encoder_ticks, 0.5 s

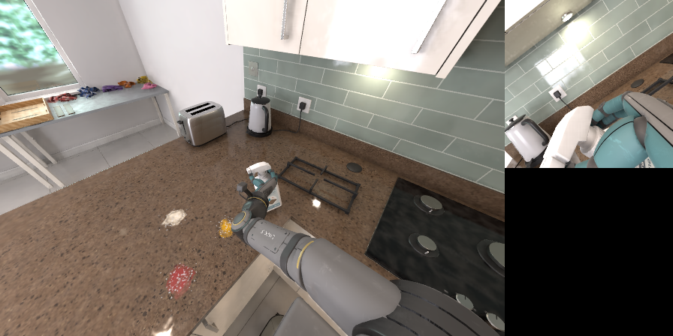R joints -65 17 14 113 -112 60 -143, 322 479 214, 46 88 -15, 88 -47 -2, 46, tips 13 7 105, 17 62 105, 4 69 106. Torso joints 552. Base. Head 43 43. Camera 0 217 619, 54 50 -68, 68 -73 0
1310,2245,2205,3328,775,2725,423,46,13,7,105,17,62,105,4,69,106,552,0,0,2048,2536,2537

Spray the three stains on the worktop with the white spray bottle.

1197,2496,2167,3076,590,2844,261,31,13,21,104,18,57,104,4,62,104,552,0,0,2048,2534,2537
